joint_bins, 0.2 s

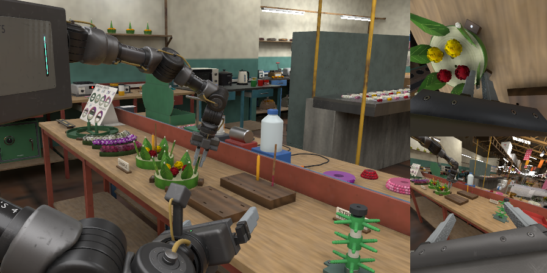R joints 64 38 -93 60 4 61 -135, 642 -182 1123, 11 99 -7, 93 -8 35, 110. L joints 72 62 -116 48 -68 23 10, 350 676 943, -27 -10 -96, 89 35 -29, 16. Torso joints 931. Camera 771 -731 1397, -26 94 -23, 96 27 1

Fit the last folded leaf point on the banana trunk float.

128 128 128 128 128 128 128 255 128 128 128 127 128 129 128 38 128
